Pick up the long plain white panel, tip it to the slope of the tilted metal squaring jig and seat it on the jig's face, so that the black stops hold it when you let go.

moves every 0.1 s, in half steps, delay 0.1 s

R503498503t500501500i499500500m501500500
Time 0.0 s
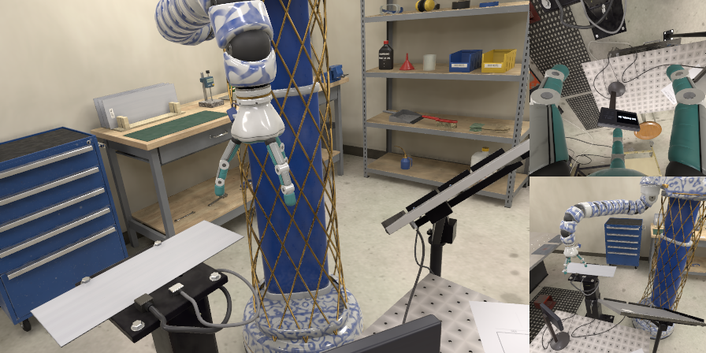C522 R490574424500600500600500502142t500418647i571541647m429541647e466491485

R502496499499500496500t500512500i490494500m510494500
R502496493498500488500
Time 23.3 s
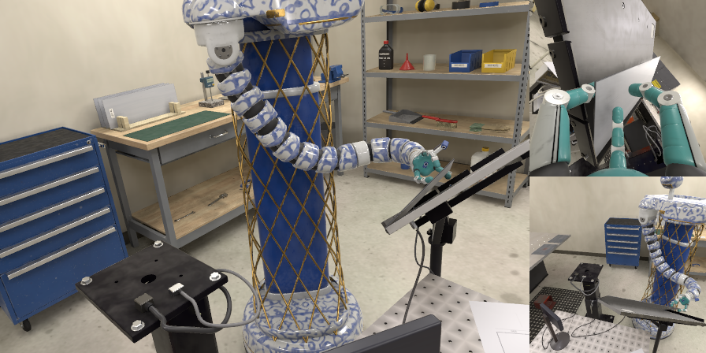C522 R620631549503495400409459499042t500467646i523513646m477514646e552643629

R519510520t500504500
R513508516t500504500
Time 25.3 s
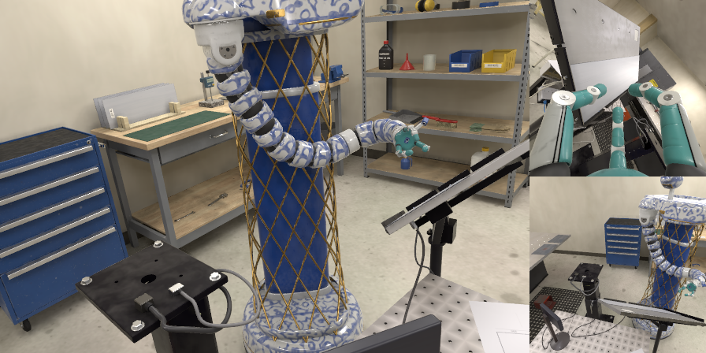C522 R612618575503495400409459499038t500473647i523513646m477514646e547641645

R497500500
hold
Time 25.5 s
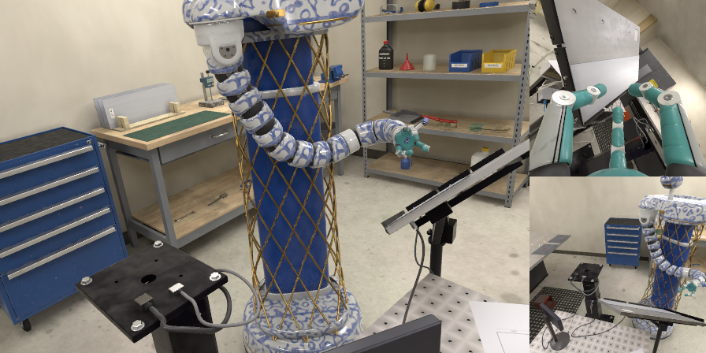C522 R612618575503495400409459499038t500473647i523513646m477514646e547641645

hold
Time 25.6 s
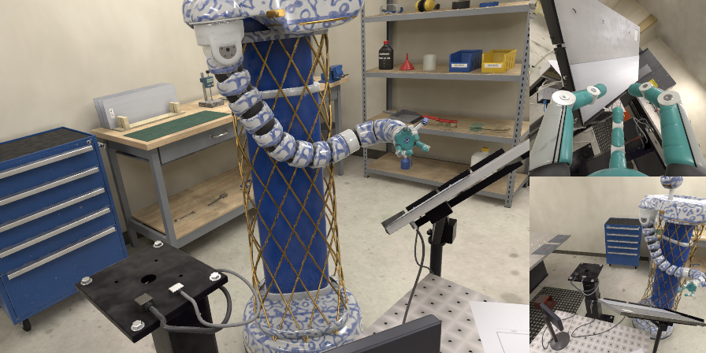C522 R612618575503495400409459499038t500473647i523513646m477514646e547641645

hold
hold
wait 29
done
